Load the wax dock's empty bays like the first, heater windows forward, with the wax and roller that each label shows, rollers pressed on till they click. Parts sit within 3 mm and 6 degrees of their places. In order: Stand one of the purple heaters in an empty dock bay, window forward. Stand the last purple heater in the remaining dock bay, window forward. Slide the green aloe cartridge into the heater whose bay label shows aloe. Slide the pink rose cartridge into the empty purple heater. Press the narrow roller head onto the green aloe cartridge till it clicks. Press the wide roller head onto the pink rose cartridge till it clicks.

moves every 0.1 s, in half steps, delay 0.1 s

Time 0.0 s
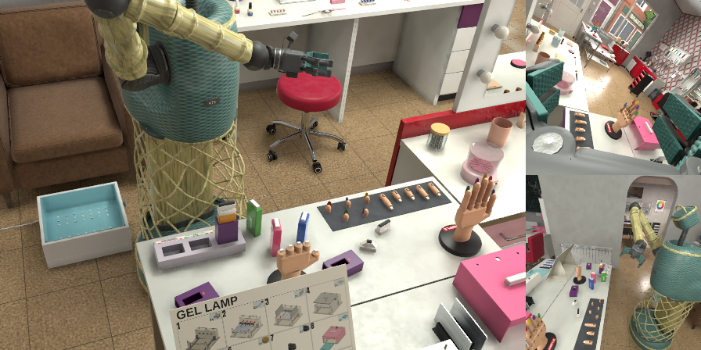C539 R564707638600507496499467405112e413643596

hold
R500496500
R500486500e500486500
R499472502e502472501
R501462503e502460501
R501454503e497456503
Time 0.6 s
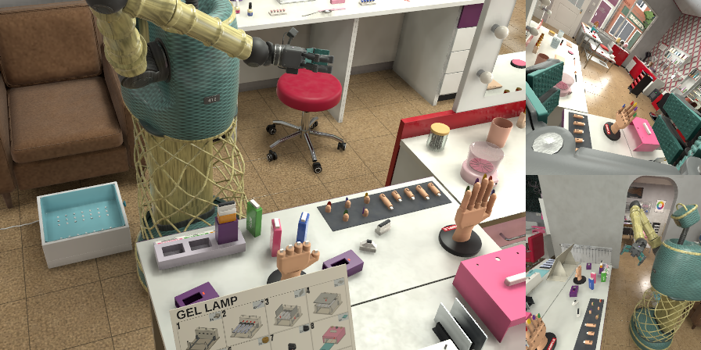C539 R564703638600506496498467405112e413640596

R502448501e494454505
R500452500e497458501
R500460500e501460498
R500462500e501460498
R500460500e500458500
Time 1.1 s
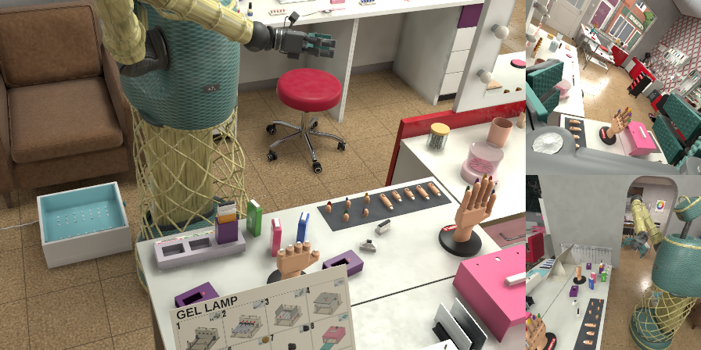C539 R564690638600507496499467406112e412628596

R500458500e500458500
R500456500e500458500
R502458501e500458500
R502460501e502460501
R499460502e500460500
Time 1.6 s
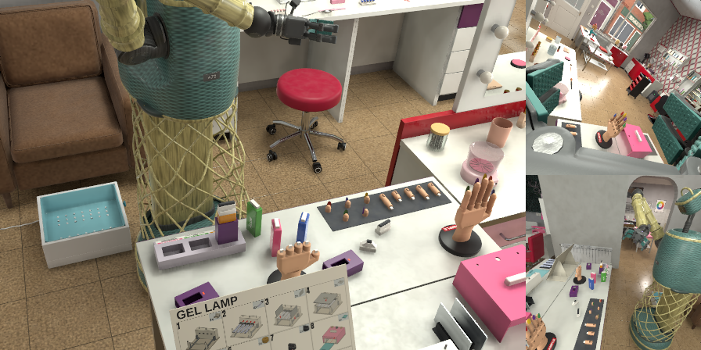C539 R564679638600507496499467405112e412617596

R499460502e500460500
R500462500e503462499
R502472501e508464494
R502486501e508478494
hold
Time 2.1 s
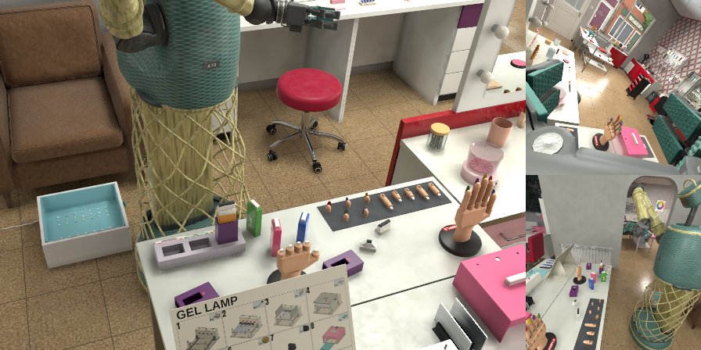C539 R564670638600507496499467405112e413606596

hold
hold
hold
R501502498500502500500
R504516480501510504500
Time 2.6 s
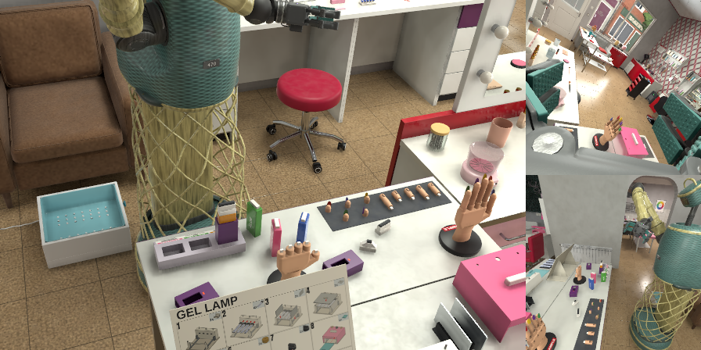C539 R564670638600507496498467405112e413605596

R509536459503520509497
R512556435505536516500
R513570416508548521500e566446585
R513574410511558524500e583442603
R510574407515564526495e596450609
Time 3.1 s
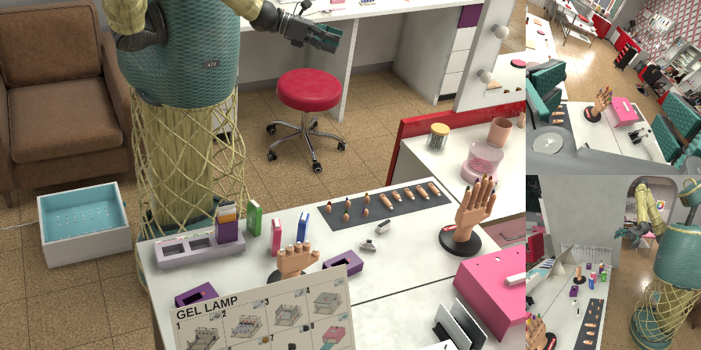C539 R567683622593520469475471408109e422599605

R508574408519566527500
R505574409521568525500
R504570413523568522500
R504568420525568520495
R505568424528566517500
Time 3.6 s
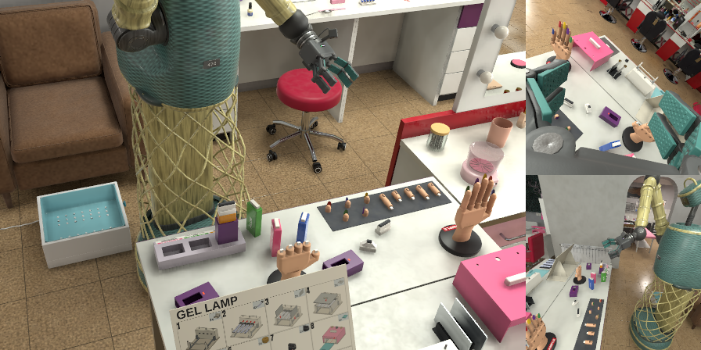C539 R568703598555546430431477431101e448592628

R504568426531566514500
R504568426532564510500
R504568428532564506496
R504568432532562504500
R506568435532562499500
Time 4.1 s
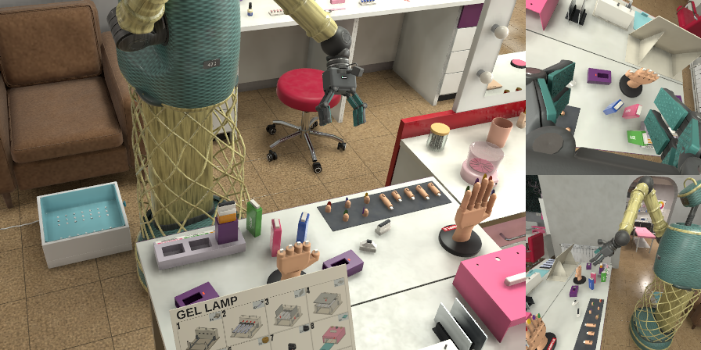C539 R569721578506571430404484476095e469606621

R506568435531560495500
R506570433530560492497
R507570431531560489500
R507574431529558486500
R509578431526558483500
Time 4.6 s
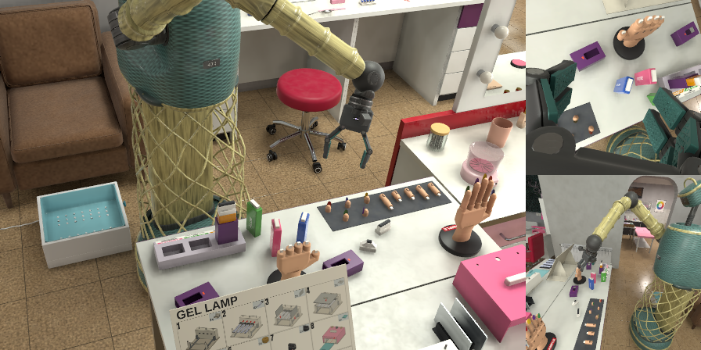C539 R571740559479589460405490529092e478630601

R511582432524558478500
R512584428520556475500
R512586428518554476500
R513590431514550475500
R514590435512544476500
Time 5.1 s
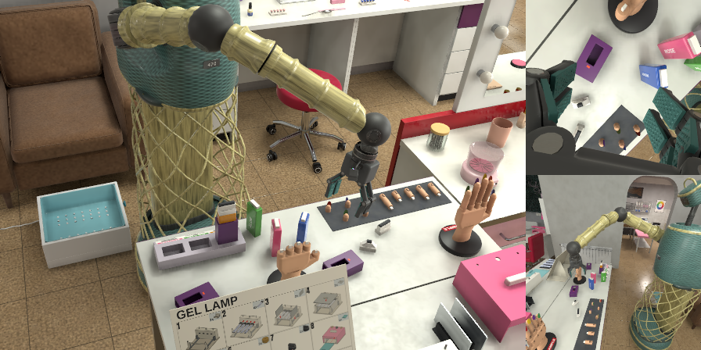C539 R574763540484598491431496572092e478656582

R511576451506532481500
R506558468502522486500
R504530487500512492500
R503508497499504496500
hold
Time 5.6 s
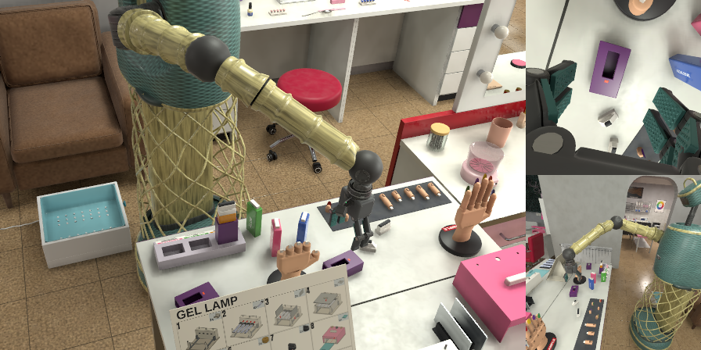C539 R576779530496600498450499586092e477673575

hold
hold
R501528498501498498497
R501558496
R499582496501498498495
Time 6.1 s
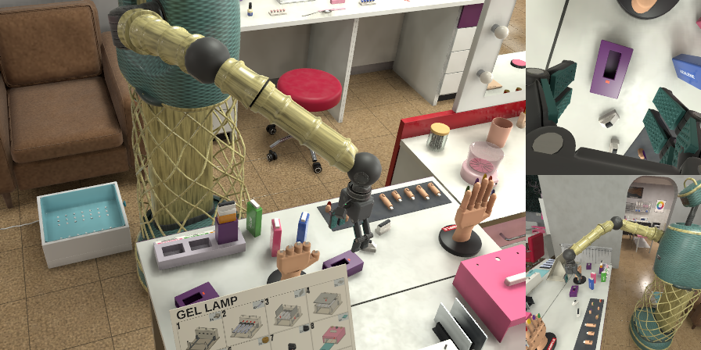C539 R576783530497600498449500586089e477675574

R500588494501498496495
R499590496501498496500e509558497
R501584496499498496500e511558497
R503566499e508544500
R500548500501498498488e504532501
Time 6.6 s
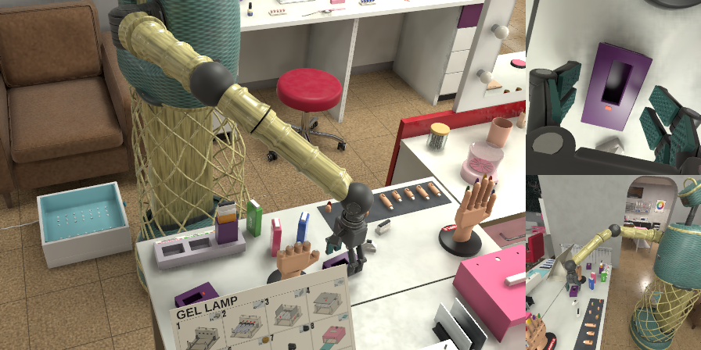C539 R576806528499600499448500585084e479690573

R500524500
R498510499500500500476
R500500500
hold
hold
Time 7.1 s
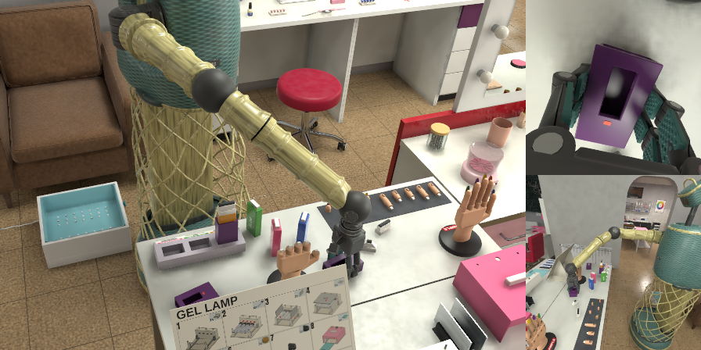C539 R576811528500600499447500585059e480695573

R499494502
R497472510496500505500
R492442519493500510500
R483410528485500522500
R470392535479500533500
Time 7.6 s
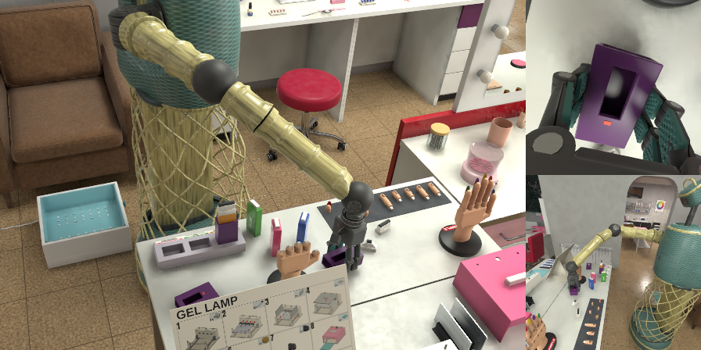C539 R574803531495600495447501585059e481689574

R456386534474500542500
R442390530473500548500
R433394525469500551500
R426398523466502554500e548422582
R417402518466502556500e540438573
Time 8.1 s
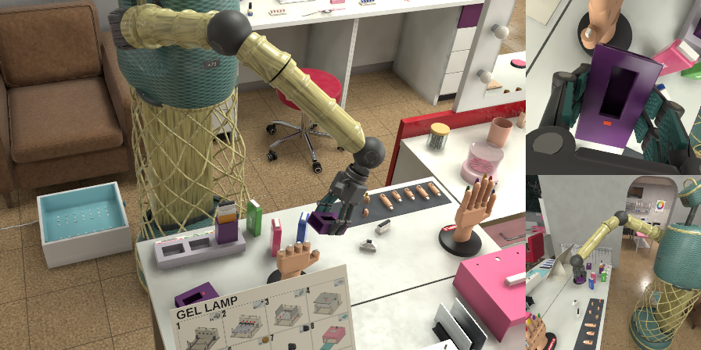C539 R560774539457586472447501584059e489662589

R410408514466500556500e520458544
R403414510466500556500e500472519
R398420504466500554500e505470525
R395430501465490552500e513456546
R393436502464476549500e509444553
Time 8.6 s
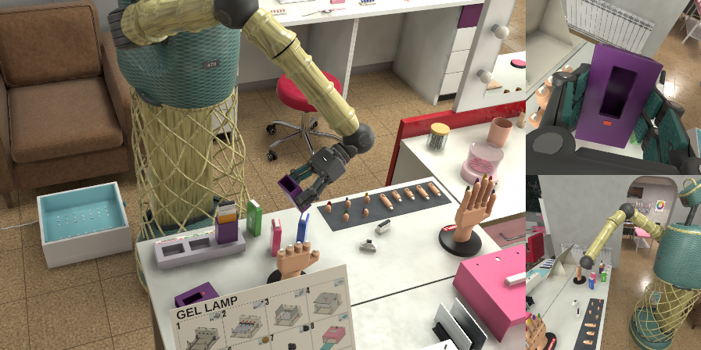C539 R535752542425543450445501584059e493648601

R391444502466462542500e484442531
R387454494468452534500e459442504
R382470489474444523500e444442491
R386482490481440515500e449442501
R394496492489440507500e456448505
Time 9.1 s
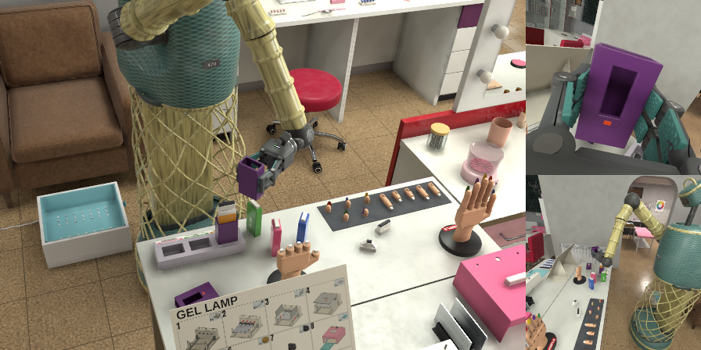C539 R504740540448503415415500553059e487632606

R399506494497442503500e450462491
R416518493502452501500e423486443
R437528493503464499500e402512405
R450532493500470500500e399528400
R455532497498470499500e410536413
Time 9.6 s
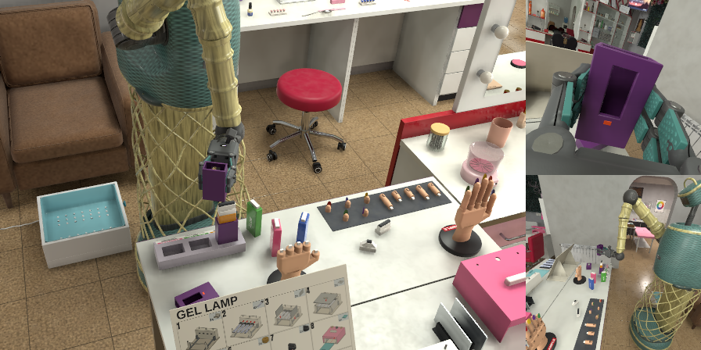C539 R482744539490500401401500510059e468625597

R456542499498464499500e413548415
R452568500500458500500e418574408
R454596500500456500500e416604399
R472612504500462500500e407632396
R491618510497474501500e399648402
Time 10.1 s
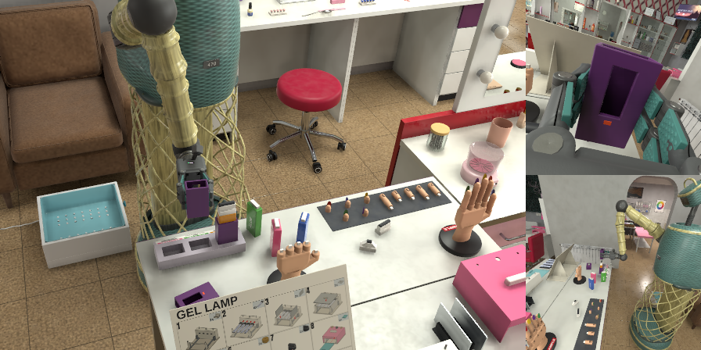C539 R470762540525500403403501475059e445642572

R506612514497486501500e407654421
R514598515e425638443
R518576510e449608463
R515552507e465576479
R510526503e470544489
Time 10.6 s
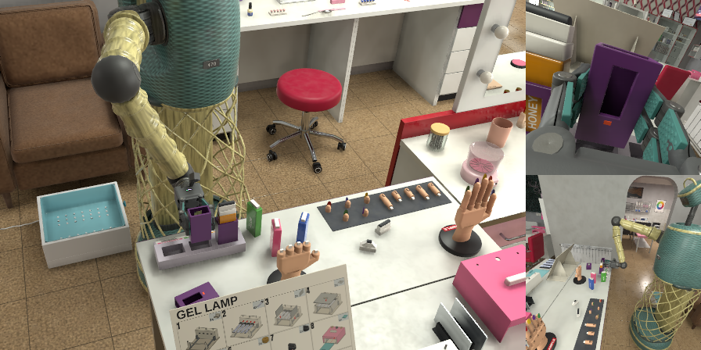C539 R472788543534500406406500466059e423678554

R504510499e475522494
hold
hold
hold
R503500499500502500500
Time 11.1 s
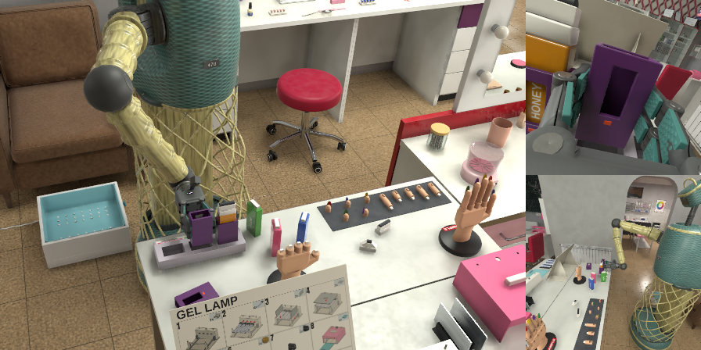C539 R472790543534500406406500466059e418684552

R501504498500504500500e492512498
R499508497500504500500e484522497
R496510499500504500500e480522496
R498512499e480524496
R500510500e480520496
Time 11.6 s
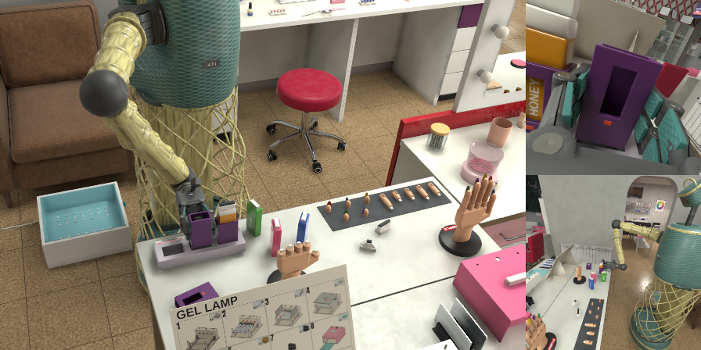C539 R472792543531500405405500469059e415688552

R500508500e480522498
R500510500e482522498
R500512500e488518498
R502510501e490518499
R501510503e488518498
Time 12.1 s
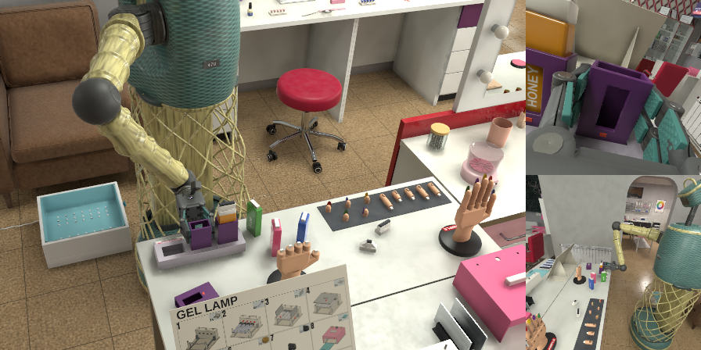C539 R472795543531500405405500469059e410693551

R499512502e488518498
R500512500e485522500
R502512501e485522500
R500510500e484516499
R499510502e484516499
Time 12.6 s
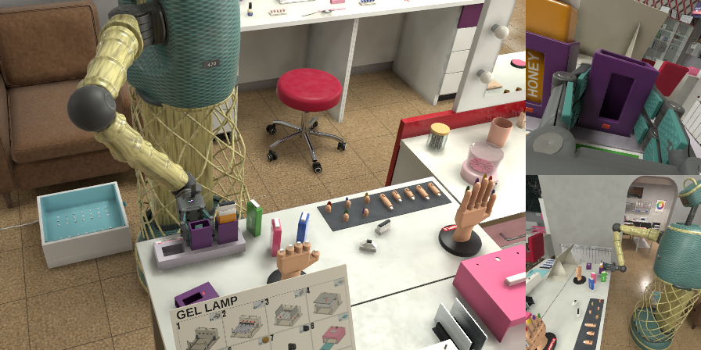C539 R472798543531500405405500469059e406698551

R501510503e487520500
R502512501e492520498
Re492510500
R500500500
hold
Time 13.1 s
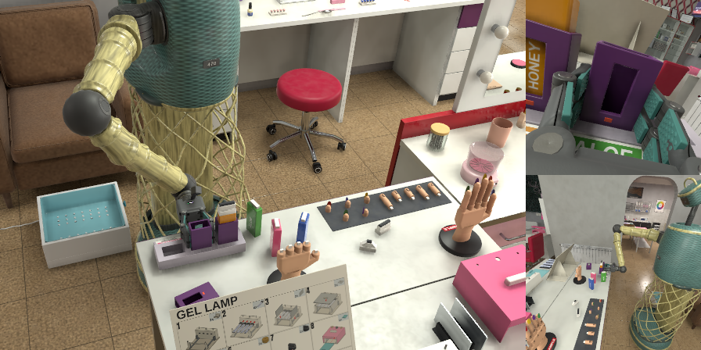C539 R472800543531500405405500469059e403702550

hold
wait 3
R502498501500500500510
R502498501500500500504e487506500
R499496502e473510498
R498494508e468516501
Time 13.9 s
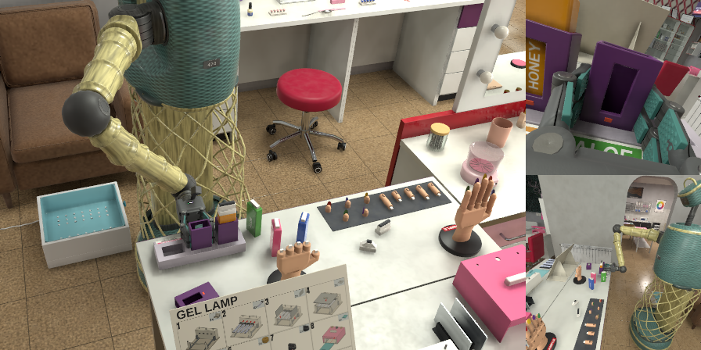C539 R472800543531500405405500469059e402702550

R492490525e460520502
R486484544e448530505
R480476559500502500500e433536506
R475464559500506500500e423542512
R470440543500514500500e424526514
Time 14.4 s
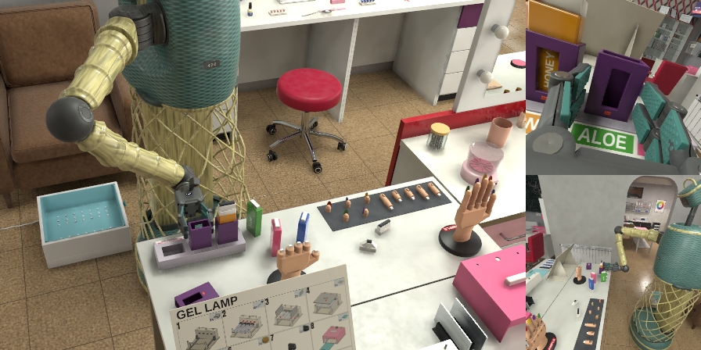C539 R469796551531500405405500469064e389709552

R468418522504524501500e422508516
R470414489520532504500e412488521
R469426457536536507506e409462522
R474442435547536504500
R482460430554534502510
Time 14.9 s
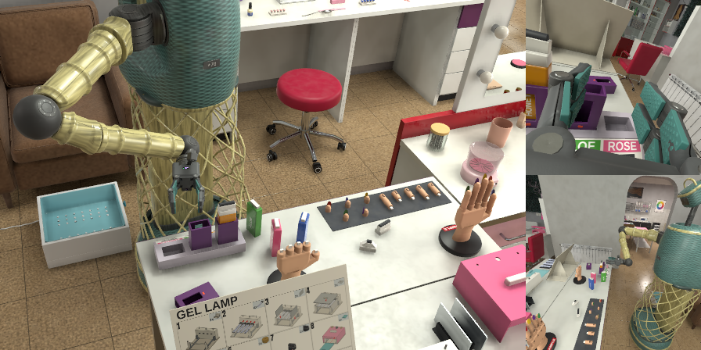C539 R460777553507516401400500493063e366709557

R489476427556534496500
R491486428556534494514
R492494431555532490500
R496498432557532486504
R500502433556532482500
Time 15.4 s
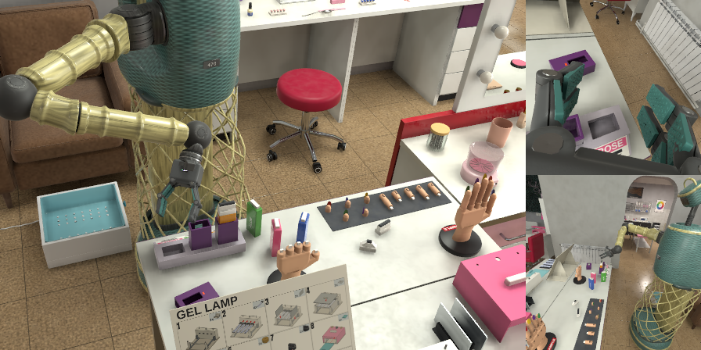C539 R457771533481562424403499524078e354699562

R504506434555532479504
R505512437551532476500
R507516437550532474503
R509520436549530469500
R511524436548530467500e508532496
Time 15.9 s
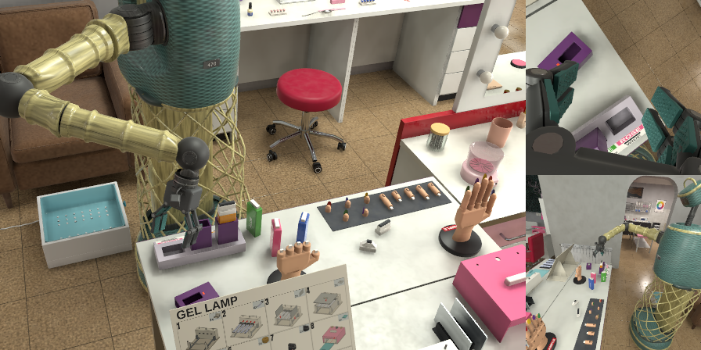C539 R457773515481594470415499553090e353698562

R514532435545530464500
R518538434542530461500
R523546434540532458500
R528558437538532457503
R529562453528526463500
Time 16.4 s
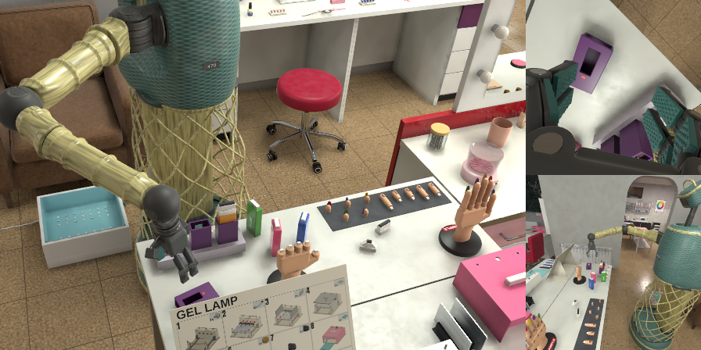C539 R461782497513598513433499575089e358708560

R525560472520518470500
R518540491510510482500
R508520500504504493500
R503504505501502498500
hold
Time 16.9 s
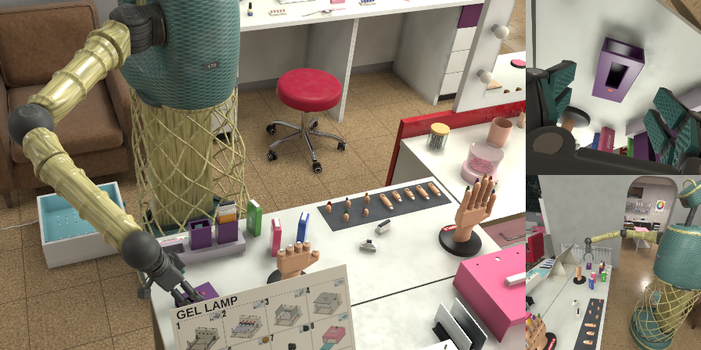C539 R466794489538589525445500584092e362719559

hold
hold
hold
hold
hold
R501498503
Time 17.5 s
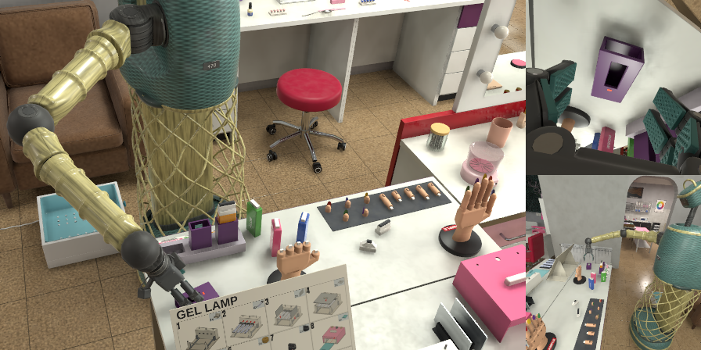C539 R466794489538589525446500584092e362719559

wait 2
R508520507500500500496
R515540511498500499492
R521554515
R521554515499500502500
R517546512499500502500
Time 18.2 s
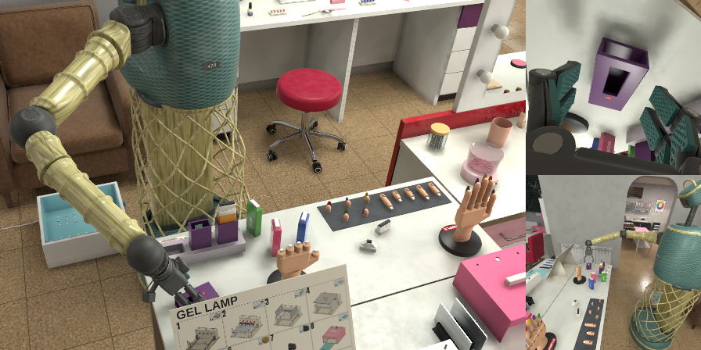C539 R469801491538589525446500584084e363722559

R512532508500500500488
R505516504
R501506503498500499475
R501500503
hold
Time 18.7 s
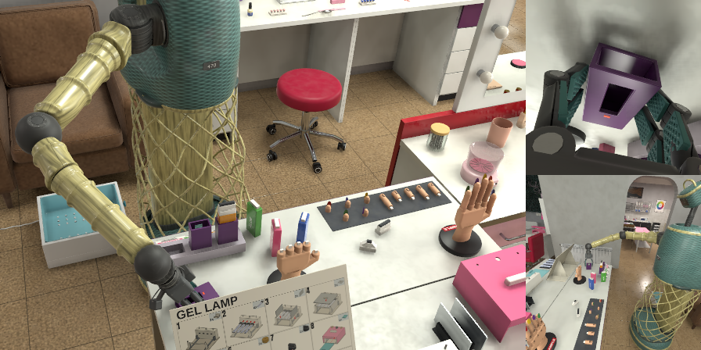C539 R471809493538589524445500584061e366725559

hold
R499496502499498502500
R492474506493490510500
R481448513485480521500
R464428522477468528500e476444503
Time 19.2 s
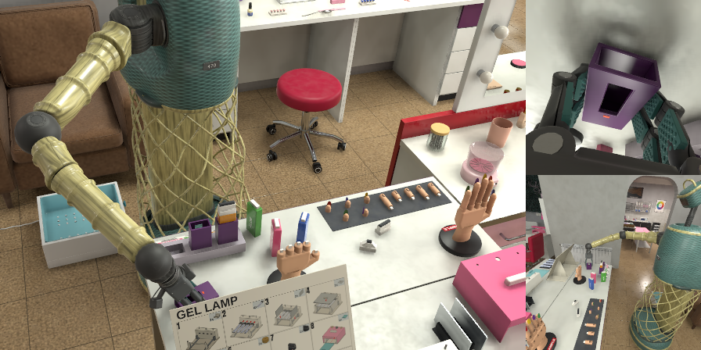C539 R471808493535591524443500582059e366723558

R448424532468460534500
R442432539462456536500
R444440539458454533500
R448448540457454531500
R452452542454456528500
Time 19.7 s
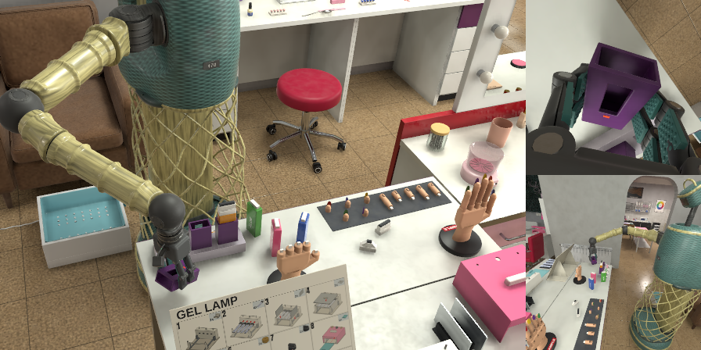C539 R458791501502600500418502557059e356707561

R452458546453456523500
R455462551452456519500e427490538
R459466557450456512500
R467472561450456507500
R478484571448456505500
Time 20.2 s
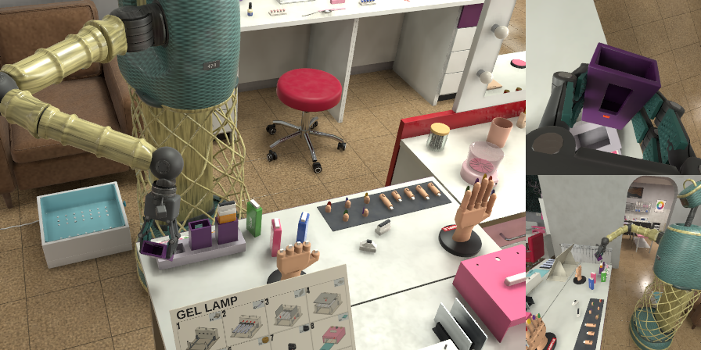C539 R446780514492588454402501518059e337702571

R493496575448456500500
R515514572451458495500
R532530564454462492500
R542542553463468491500
R541546536473478492500
